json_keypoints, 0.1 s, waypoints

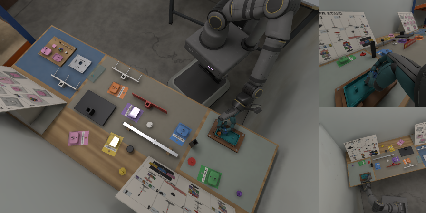R 398 397 843, 51 61 -61, 78 -62 3, 0, tips 15 29 90, 16 46 92, 6 37 56. Base. Camera 704 330 1640, -19 -26 -95, -76 65 -2
{"arm": {"points": [337.2, 324.1, 917.0, 390.1, 403.0, 842.9, 405.7, 390.5, 843.5], "thumb": [15.4, 29.1, 89.9], "index": [15.6, 46.1, 91.8], "middle": [5.7, 37.2, 55.8]}, "base": [0.0, 0.0, 0.000]}

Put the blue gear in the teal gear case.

{"arm": {"points": [337.4, 324.3, 913.8, 390.3, 403.2, 839.8, 405.9, 390.7, 840.3], "thumb": [15.2, 31.5, 88.8], "index": [16.4, 43.7, 91.0], "middle": [5.6, 36.5, 56.0]}, "base": [-0.8, 0.6, 0.000]}
